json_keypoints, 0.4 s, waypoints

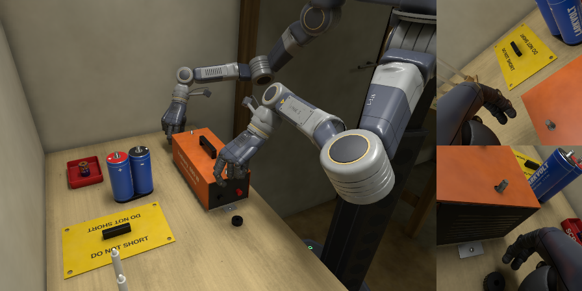R 545 -269 42, 1 0 -100, 46 89 0, 44, tips 15 18 124, 23 76 125, 6 76 125, -10 40 66, -22 39 59. L 414 108 130, 1 -1 -100, -95 -32 0, 45, tips 15 -17 125, 24 -77 125, 6 -77 125, -10 -40 66, -21 -39 60. Base. Camera 566 731 611, -15 -84 -51, -99 16 3
{"right": {"points": [544.3, -268.4, 162.3, 530.2, -297.2, 42.4, 559.7, -240.7, 42.3], "thumb": [14.8, 17.6, 124.4], "index": [23.4, 76.5, 125.4], "middle": [6.0, 76.2, 125.3], "ring": [-9.7, 40.2, 65.8], "little": [-21.5, 39.3, 59.4]}, "left": {"points": [413.8, 108.4, 250.1, 383.8, 97.2, 130.0, 445.0, 118.2, 130.3], "thumb": [14.9, -17.0, 124.8], "index": [23.6, -76.6, 125.3], "middle": [5.9, -76.8, 125.4], "ring": [-9.7, -40.3, 65.8], "little": [-21.0, -39.3, 59.5]}, "base": [0.0, 0.0, 0.000]}

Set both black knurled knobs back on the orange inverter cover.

{"right": {"points": [544.2, -267.9, 162.9, 530.0, -296.7, 42.9, 559.6, -240.1, 42.9], "thumb": [14.9, 17.4, 124.5], "middle": [6.0, 76.3, 125.3], "ring": [-9.8, 40.1, 65.4], "little": [-21.2, 39.3, 58.9]}, "left": {"points": [403.4, 149.9, 182.2, 372.2, 140.0, 62.3, 433.9, 159.6, 62.1], "thumb": [14.9, -17.1, 124.8], "index": [23.5, -76.9, 125.1], "ring": [-9.8, -40.2, 65.4], "little": [-21.6, -38.7, 58.7]}, "base": [-0.1, 0.0, 0.000]}
